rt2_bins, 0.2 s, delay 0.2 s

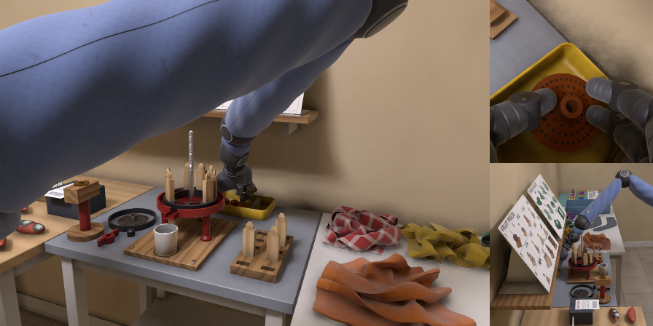R 929 22 34, 56 42 -72, 79 -54 30, 28, tips 0 -26 175, 15 23 177, -15 26 178. Base. Camera 141 -580 395, 79 56 -24, 59 -81 3

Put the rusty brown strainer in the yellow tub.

0 127 127 132 128 128 128 193 128 128 128 128 128 128 128 128 128 128 128 128
